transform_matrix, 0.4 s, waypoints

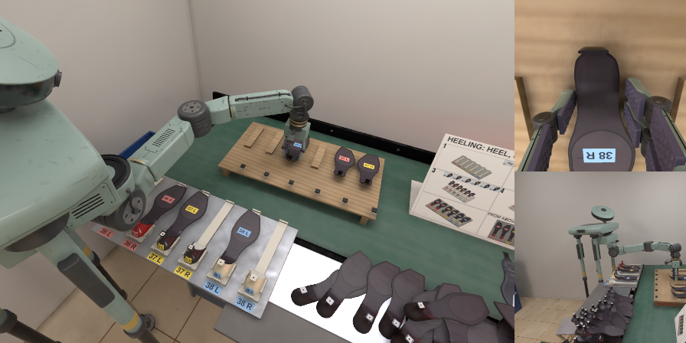R 864 -94 73, 1 0 -100, -32 95 -1, 51. Base. Camera 144 -527 783, 54 46 -70, 68 -74 3
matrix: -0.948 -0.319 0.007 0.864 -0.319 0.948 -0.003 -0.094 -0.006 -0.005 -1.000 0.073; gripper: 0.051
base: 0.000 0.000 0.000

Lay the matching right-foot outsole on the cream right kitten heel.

matrix: -0.948 -0.319 0.007 0.864 -0.319 0.948 -0.004 -0.095 -0.005 -0.006 -1.000 0.072; gripper: 0.030
base: 0.000 0.000 -0.001
